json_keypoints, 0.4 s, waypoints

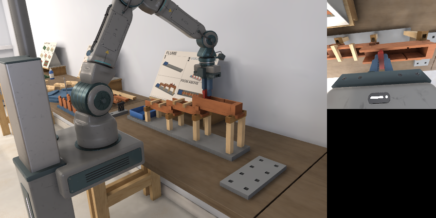R 536 -108 238, 0 -1 -100, -1 -100 1, 13. Base. Camera -329 -837 548, 61 73 -32, 75 -66 -5
{"arm": {"points": [536.2, -107.0, 357.7, 535.8, -91.2, 237.6, 535.6, -124.4, 237.8]}, "base": [0.0, 0.0, 0.000]}

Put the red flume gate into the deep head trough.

{"arm": {"points": [536.3, -107.0, 359.5, 535.9, -85.6, 239.4, 535.6, -129.8, 239.7]}, "base": [-0.1, 0.0, 0.000]}
